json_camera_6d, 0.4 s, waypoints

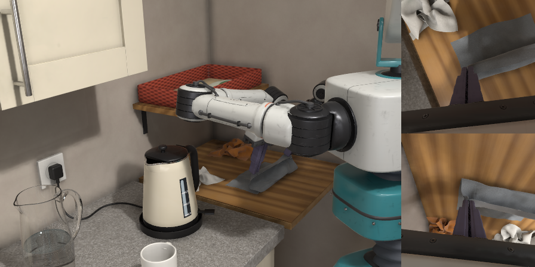R 308 63 1615, -34 77 54, -58 28 -76, 2. L 172 113 1478, -16 82 55, 78 -24 58, 2. Base. Camera 672, -4 -94 -33
{"right": {"position": [0.308, 0.063, 1.615], "rotation": [0.741, 0.574, -0.347, -0.578, 0.285, -0.764], "gripper": 0.002}, "left": {"position": [0.172, 0.113, 1.478], "rotation": [-0.608, -0.519, 0.601, 0.777, -0.236, 0.583], "gripper": 0.002}, "base": [0.000, 0.000, 0.000]}

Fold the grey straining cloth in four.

{"right": {"position": [0.283, 0.083, 1.647], "rotation": [0.773, 0.484, -0.410, -0.582, 0.286, -0.761], "gripper": 0.004}, "left": {"position": [0.147, 0.134, 1.512], "rotation": [-0.644, -0.441, 0.625, 0.756, -0.245, 0.606], "gripper": 0.003}, "base": [0.000, 0.000, 0.000]}
